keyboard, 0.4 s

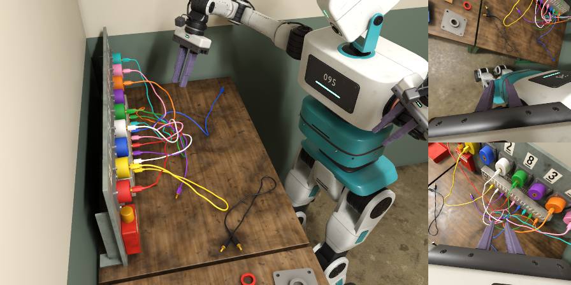R -117 691 1117, -31 91 -29, -69 0 73, 28. L 421 614 742, -23 91 34, -48 -41 78, 28. Base. Camera 953, 0 65 76, 100 0 0

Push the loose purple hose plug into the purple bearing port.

R> d28 f46 s88 q15
